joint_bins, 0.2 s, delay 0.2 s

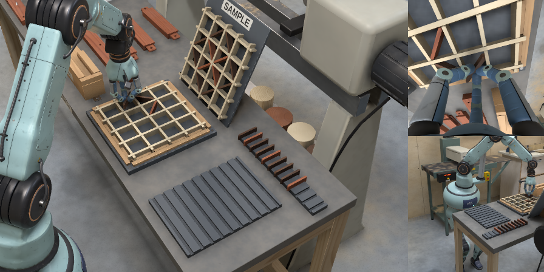R joints -41 31 95 -8 48 -88, 381 346 63, 0 0 -100, -70 71 0, 1, tips 0 -11 146, 4 5 145, -6 5 144. Torso joints 244. Base. Camera -65 -781 1092, 38 59 -71, 84 -55 -1

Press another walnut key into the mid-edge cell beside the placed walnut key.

127 125 135 124 118 130 52 128 128 128 128 128 128 128 128 128 128 128 128 128
